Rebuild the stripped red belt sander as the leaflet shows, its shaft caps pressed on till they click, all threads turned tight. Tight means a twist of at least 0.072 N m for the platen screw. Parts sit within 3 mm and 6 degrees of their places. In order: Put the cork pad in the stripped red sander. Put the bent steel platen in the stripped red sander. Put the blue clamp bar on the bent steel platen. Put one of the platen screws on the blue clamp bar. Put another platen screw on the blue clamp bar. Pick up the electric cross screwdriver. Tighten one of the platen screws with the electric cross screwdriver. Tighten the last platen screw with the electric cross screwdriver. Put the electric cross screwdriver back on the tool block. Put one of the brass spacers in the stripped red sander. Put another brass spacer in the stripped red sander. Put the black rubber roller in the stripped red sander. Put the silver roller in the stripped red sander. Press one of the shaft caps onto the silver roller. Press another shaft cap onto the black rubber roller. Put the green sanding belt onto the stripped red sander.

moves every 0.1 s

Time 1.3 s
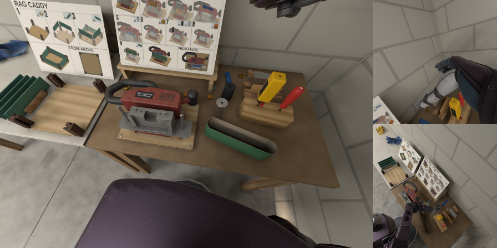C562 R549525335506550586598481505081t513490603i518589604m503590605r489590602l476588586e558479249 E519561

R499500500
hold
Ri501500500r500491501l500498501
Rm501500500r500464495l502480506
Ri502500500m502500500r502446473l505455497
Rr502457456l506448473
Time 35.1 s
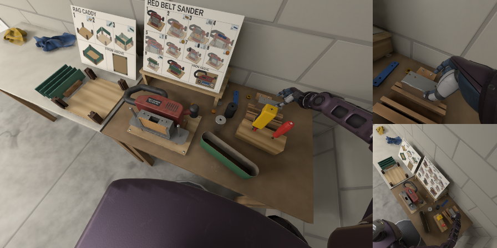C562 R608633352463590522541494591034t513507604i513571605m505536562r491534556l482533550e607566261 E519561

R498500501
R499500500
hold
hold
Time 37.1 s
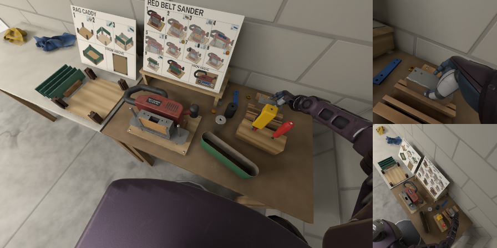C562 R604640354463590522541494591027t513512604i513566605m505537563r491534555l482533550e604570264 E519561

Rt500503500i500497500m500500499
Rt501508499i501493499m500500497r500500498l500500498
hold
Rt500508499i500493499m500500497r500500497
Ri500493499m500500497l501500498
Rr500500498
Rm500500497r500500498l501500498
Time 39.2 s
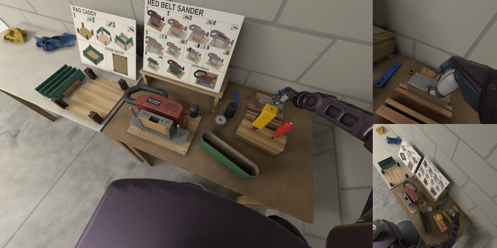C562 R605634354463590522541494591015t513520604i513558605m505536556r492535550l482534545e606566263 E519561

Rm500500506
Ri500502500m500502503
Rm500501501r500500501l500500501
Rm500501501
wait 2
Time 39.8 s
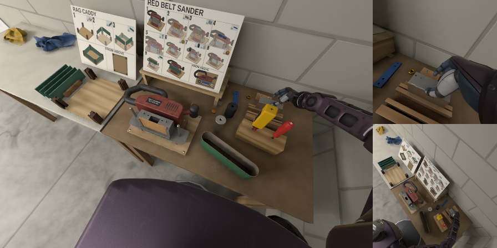C562 R605634354463590522541494591022t513516605i513563605m505537562r492533555l482533550e606566263 E519561

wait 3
Rt500495500i500504500
Rt500493500i500506500
Rt500494500
Ri500503500
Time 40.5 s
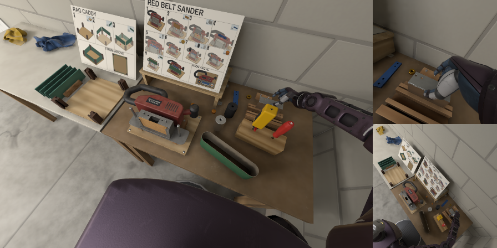C562 R605634354463590522541494591031t512509605i512569605m505537562r492533555l482533550e606566263 E519561

hold
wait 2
R499502500
R499506500
R500508499
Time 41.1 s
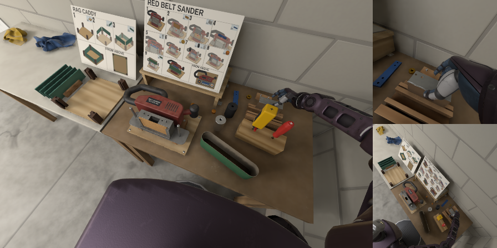C562 R605636354463590522541494591032t512509605i512569605m505537562r492533555l482533550e605567264 E519561

R500508499
R500507499
R500505500
R499502500
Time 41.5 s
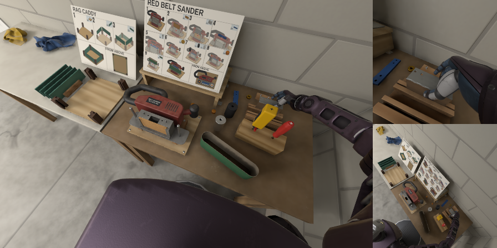C562 R605639354463590522541494591032t512509605i512569605m505537562r492533555l482533550e604571264 E519561

R498501500
R498500499
hold
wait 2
Rt500506500i500495500
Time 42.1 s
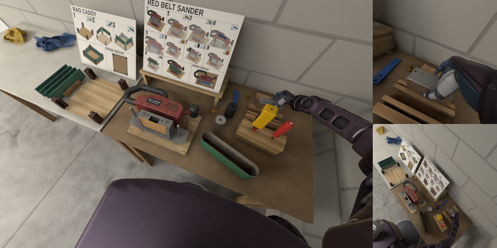C562 R605640354463590522541494591031t512509605i512569605m505537562r492533555l482533550e604571264 E519561

hold
Ri500495500
Rt500504500i500495500
Rt500502500i500497500
Rt501507499i501493499m500500498r500500499l500500499
Rt501512498i502489498m500500497r500500497l500500498
Rl501500498
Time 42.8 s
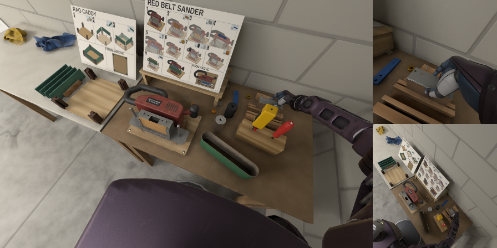C562 R605640354463590522541494591023t513515605i513563605m505537561r492534554l482533549e604571264 E519561

Rt501513498i501487498m500500497l501500498
Rr500500498l501500498
R499499500m500500497r500500498l500500498
Rr500500498l500500498
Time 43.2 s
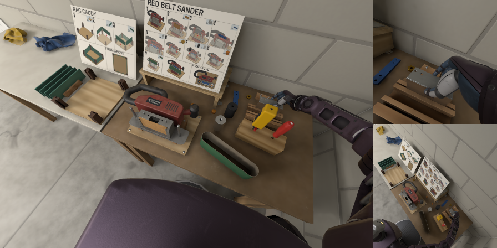C562 R605640354463590522541494591023t513515605i513562605m505537557r492533551l483533546e604571264 E519561

hold
Rm500500498r500500498l500500498
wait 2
R499497499m500500498r500501499l500501499
R499495499
R499494499
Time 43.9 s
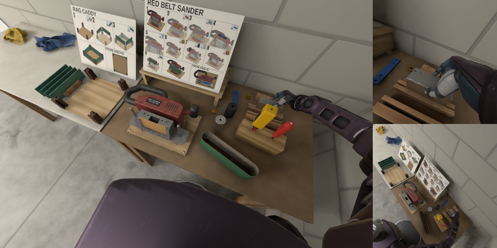C562 R605639354463590522541494591023t513515605i513562606m505537553r492534548l482533544e604571264 E519561

R498495499
R498496499t501514497i501488497m500501499r499501499l500501499
Rt501512497i501489497
Rt501511498i501490498
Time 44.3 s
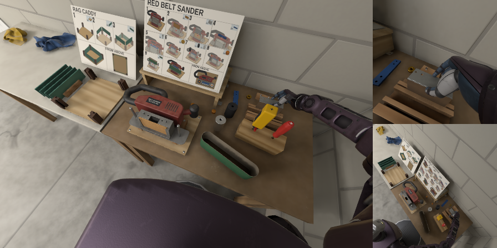C562 R605638354463590522541494591019t513518604i513560605m505538552r492535548l482534543e605570264 E519561

Rt500509498i501491498r500501499l500501500
Rm500500501
Rt500508499i501492499r500501500
Rt501508499l500500501
Rr500500501
Rt501505499i501495499m500500501
Rt500502500i500498500m500500501
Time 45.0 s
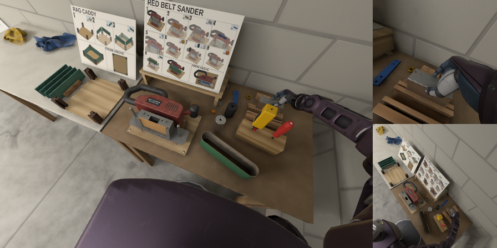C562 R605638354463590522541494591019t513517605i513560606m505538554r492536548l481535544e605570264 E519561

Rt500499500i500501500m500500499r500500499l500500499
Rt500496500i500505500m500500499
Rt500494500i500507500
Rt500491500i500509500m500499504r500498502l501499503
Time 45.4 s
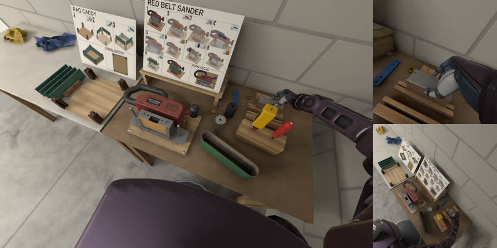C562 R605638354463590522541494591025t513513605i513564606m505538553r492536547l481535543e605569264 E519561

Rt500494500m500500505r500499505l500499502
Rt500497500m500500505l501498505
Rm500500505r500500503l500499502
Rm500499504r500500502l501498503
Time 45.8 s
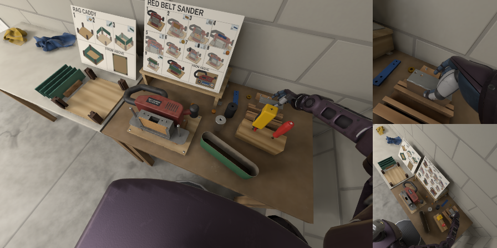C562 R605638354463590522541494591032t513509605i513570606m505537560r492534552l482533547e605569264 E519561

Rm500499503r500500502l501499502
R499501499
R499503499m500500501r500500502l500500501
R499503499499500500500
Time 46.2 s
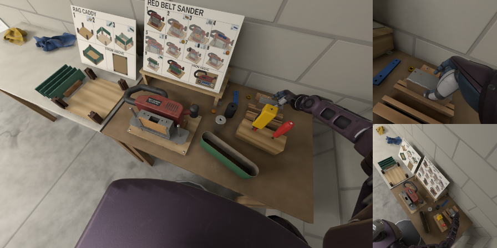C562 R605639354463590522541494591032t513509605i513570606m505537562r492534554l482532549e605570264 E519561

R500502500l500500501
hold
R499500499l500501501
hold
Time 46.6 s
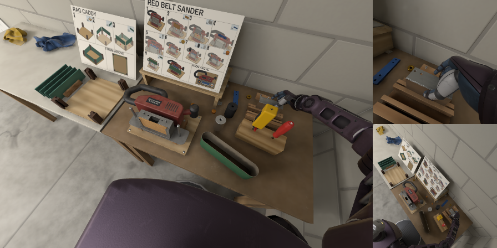C562 R606639354463591521541495591032t513509605i513570606m505537562r492534555l482533550e604571264 E519561

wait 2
R498500499
R497500499t500506500i500495500
Rt500502500i500499500
R498499500t500507499i500494499m500500499r500500499l500500499
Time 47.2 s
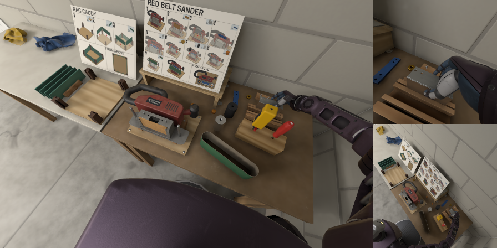C562 R605640354463591521541495591028t513511605i513567606m505537562r492534555l482533550e604571264 E519561

Rt500504500i500495500m500500501r500500501l501500500
Rt500504500i500495500
Rt500501500i500499500
Rt500505499i500494499m500500499r500500499l500500499
Rt500510498i501490498m500500497r500500497l500500498
Rt501512498i502488498
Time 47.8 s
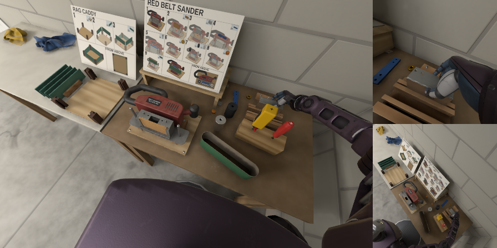C562 R605640354463591521541495591022t513515604i512563605m505537561r492534554l482533549e604571264 E519561

Rt501513498i502487498m500500497r500500498l500500498
Rm500500497r500500498l500500498
Rr500500498
Rm500500497r500500498l501500498
hold
R499499499500499500500m500500497r500500498l500500498
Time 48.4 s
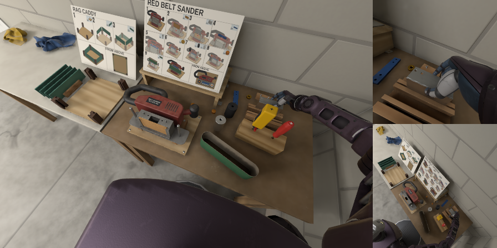C562 R605640354463591521541495591022t513515604i513563605m505537556r492534551l483533546e604571264 E519561

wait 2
Rt501515497i501485497m500501498r500501498l500501499
Rt502525494i503476493m500501499
Rt502529491i503471490
Rt502530490i503470489r499501499l500501499
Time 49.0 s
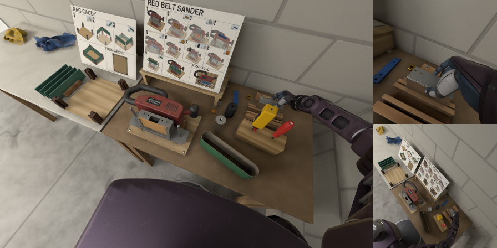C562 R605640354463591521540495592021t513516604i512563605m505538553r492535548l482534544e604572264 E519561

R498497499m500500499
R499495499
R499493500r500501499
R499494500
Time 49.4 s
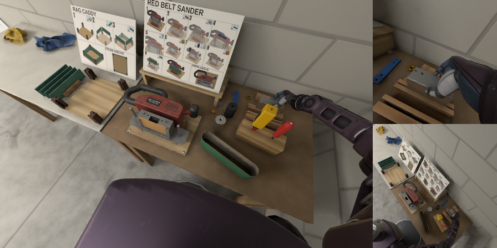C562 R605639354463591521540495592021t513517604i512563605m505538553r491536547l482535543e604571263 E519561

R498495499t502528491i504472491
Rt502526492i504473492e501494502
R499497500t502525493i504475493
Rt502523493i504476493
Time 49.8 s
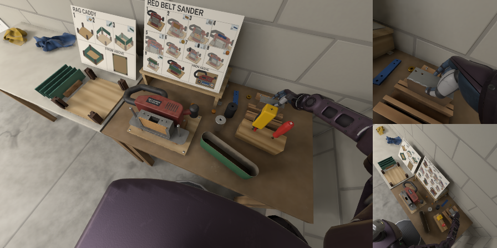C562 R605638354463591521540495592021t512516604i512563605m505538552r491536547l482535543e605569264 E519561

Rt502522494i504477494
Rt502521495i504478495
Ri504478494
Rt502523494i503477493
Rt502522494i502478494
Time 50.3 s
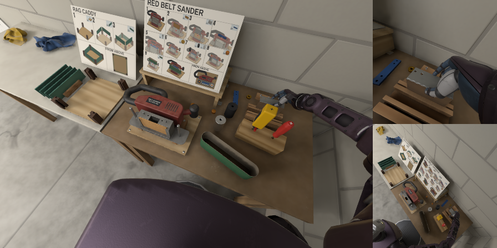C562 R605638354463591521540495592022t512515605i513562605m505538552r491536547l482535543e604569264 E519561

R498498499t502525493i502477493
R498497499t503528492i504474492
Rt503528491
R499497499
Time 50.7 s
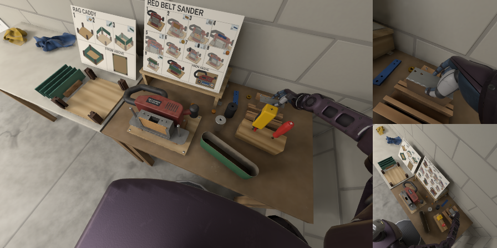C562 R605637354463591521540495592022t513516605i514562606m505538552r491536547l482535543e605568264 E519561

R499497499t502530490i502473490
R499496499t502530490i501471489
Rt503530490
R498497499t504529491i505472491
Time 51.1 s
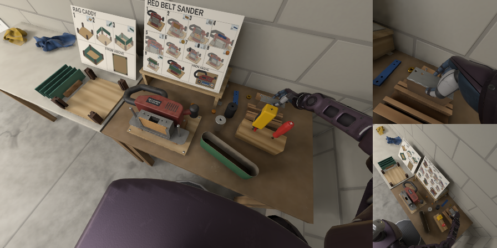C562 R605637354463591521540495592021t512516604i511562605m505538552r491536547l482535543e605568264 E519561

R498497499t504525493i505476493
R499497499t503522494i504479494
R499497499t503519495i503481495
R499497499t502520495
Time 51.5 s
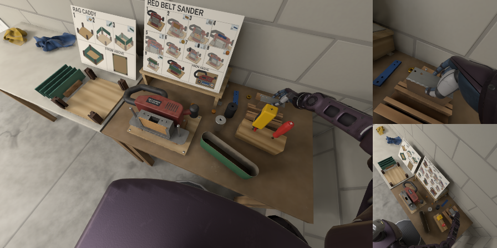C562 R605636354463591521540495592022t512516604i513562605m505538552r491536547l482535543e605567264 E519561

R499497499t503523494i502478494
R499497499t503526493i503476493
R498497499t503527492i503475492
R498497499
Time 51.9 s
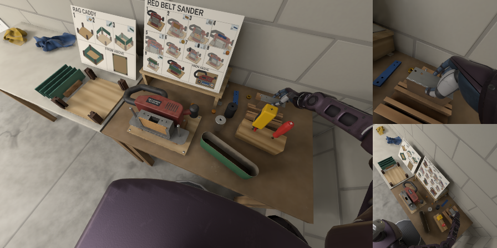C562 R605635354463591521540495592022t512516604i512562605m505538552r491536547l482535543e605567264 E519561

Rt503526492
hold
R499497499t503524493i504477493
hold
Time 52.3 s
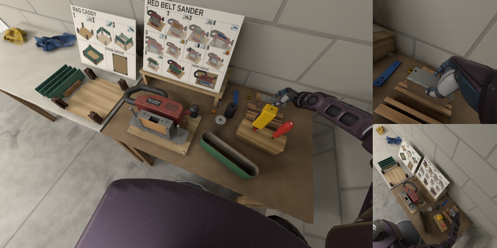C562 R605635354463591521540495592022t512516604i512562605m505538552r491536547l482535543e605567264 E519561

Rt503523494i504478494
R498499499
Rt503526493i503476493
Ri503475492
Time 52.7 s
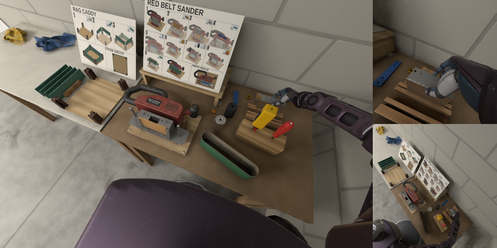C562 R605635354463591521540495592022t512516604i513562605m505538552r491536547l482535543e605567264 E519561

R499500499t504527492i503474492
R499501499
hold
R498500499
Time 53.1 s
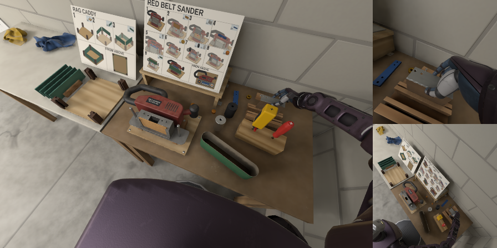C562 R605636354463591521540495592022t513516604i514562605m505538552r491536547l482535543e605567264 E519561

R498500499t503528492
R499501499
hold
R499500499
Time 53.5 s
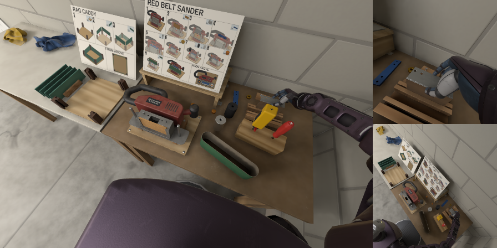C562 R605637354463591521540495592022t513516605i514562606m505538552r491536547l482535543e605568264 E519561

R498500499t503526492i502475492
R498501499
Rt503525493i502476493
R499500499t504524493i504477493
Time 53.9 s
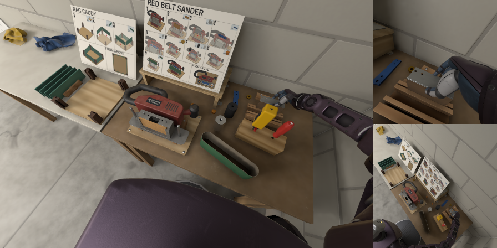C562 R605637354463591521540495592022t512516604i512562605m505538552r491536547l482535543e605569264 E519561

R499500499t504523494i504479494
R498501499t503521495i503480495
Rt502522494i502479494
Rt503525493i503476493
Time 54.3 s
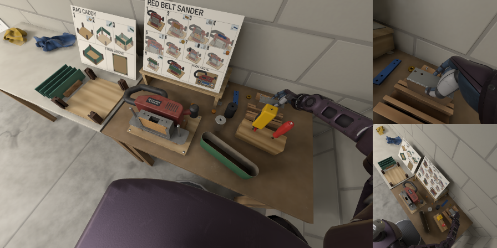C562 R605638354463591521540495592022t512516604i512562605m505538552r491536547l482535543e605569264 E519561

R499499499
hold
Rt503526492i502475492
Rt503528491i502473491
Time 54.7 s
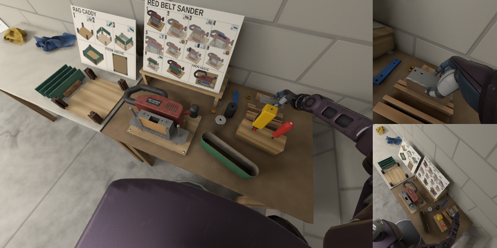C562 R605638354463591521540495592022t513516604i512562605m505538552r491536547l482535543e604569264 E519561

Ri503473491
Rt504527492i505474492
R499496499t503525493i504476493
R499492499t503524493i503477493
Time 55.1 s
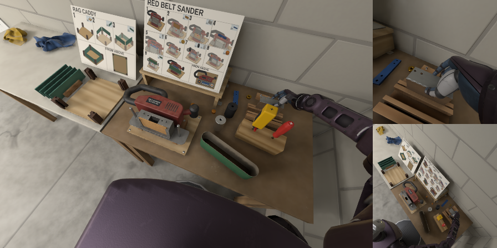C562 R605637354463591521540495592022t513516605i513562605m505538552r491536547l482535543e605569264 E519561

R499489499
R498487499
R498487499t503523494i504478494
R498487499
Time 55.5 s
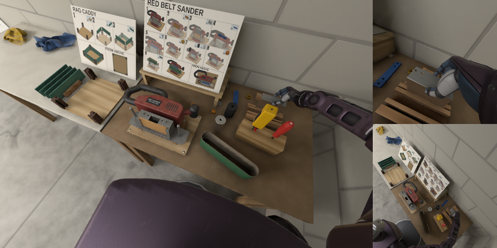C562 R605633353463591521540495592022t513516605i512562605m505538552r491536547l482535543e606566263 E519561

R499486499
R499481500
R498475499t502524493i502477493
R498467499
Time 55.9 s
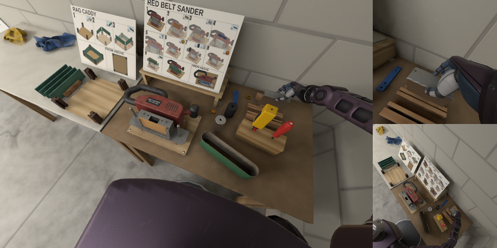C562 R605625353463591521540495591022t513516604i512562605m505538552r491536547l482535543e607560262 E519561

R498463499t503525493i503476493
R498461499e505476494
R498461499499500500500
R498461499t502524494i504477494
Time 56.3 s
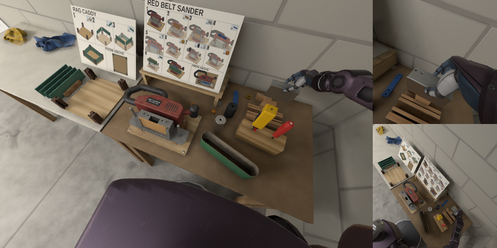C562 R605609354463591521540496591022t514516605i512562605m505538552r491536547l482535543e609551260 E519561

R498465499
R498472499
R498480499t502525493i502476493
R498487499
